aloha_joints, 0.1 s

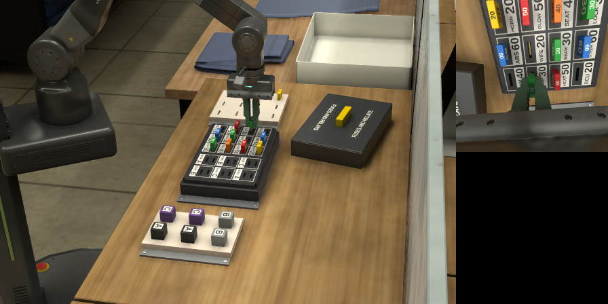R joints 29 44 83 0 53 -87, 486 -311 81, 0 0 -100, -85 53 0, 8. Torso joints 487. Base. Camera -73 -1904 963, 26 83 -50, 95 -32 -4
[0.506, 0.771, 1.443, -0.004, 0.926, -1.521, 0.07, 0.487, 0.000, 0.000, 0.000]

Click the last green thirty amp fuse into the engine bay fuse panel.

[0.505, 0.778, 1.443, -0.003, 0.919, -1.520, 0.00, 0.487, 0.000, 0.000, 0.000]
